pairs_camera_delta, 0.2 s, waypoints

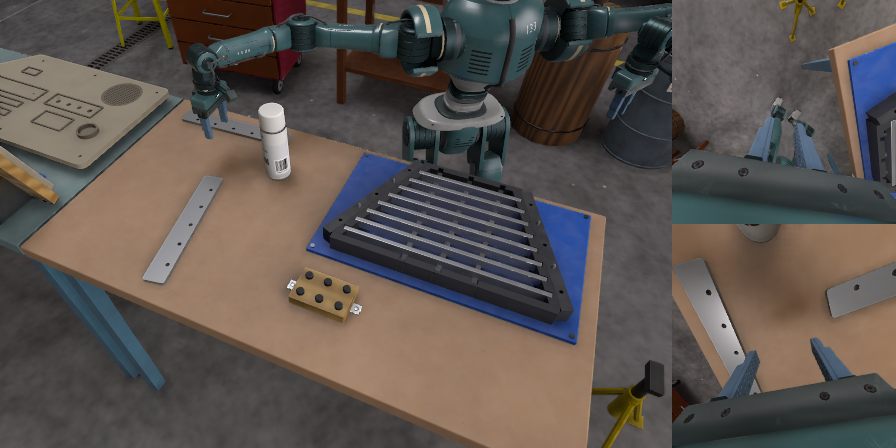R -340 -278 1337, -1 65 76, -37 70 -61, 72. L 726 -292 1217, 1 65 76, -84 42 -35, 28. Base. Camera 936, 0 -66 -75

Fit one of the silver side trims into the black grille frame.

R: position x=+7 y=-39 z=+35 rotation rx=+0.0 ry=+0.4 rz=-0.3 | L: position x=+0 y=+0 z=+0 | base forward=+0 left=+0 turn_left=+0.0
